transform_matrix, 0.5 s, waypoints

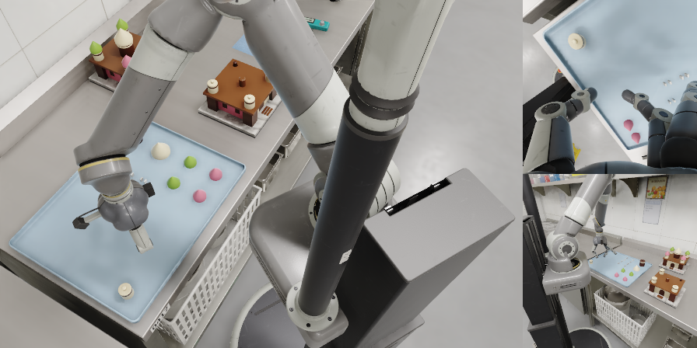R 308 372 113, 0 -1 -100, 100 3 0, 43, tips 0 -34 175, 30 124 157, 0 32 178, -30 124 157. Base. Camera -227 360 1031, 49 -28 -83, -49 -87 1
matrix: -0.026 1.000 0.002 0.308 1.000 0.026 -0.008 0.372 -0.009 0.002 -1.000 0.113; gripper: 0.043; thumb: 0.000 -0.034 0.175; index: 0.030 0.124 0.157; middle: 0.000 0.032 0.178; ring: -0.030 0.124 0.157
base: 0.000 0.000 0.000

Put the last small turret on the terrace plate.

matrix: -0.028 1.000 0.002 0.230 1.000 0.028 -0.003 0.452 -0.003 0.002 -1.000 0.068
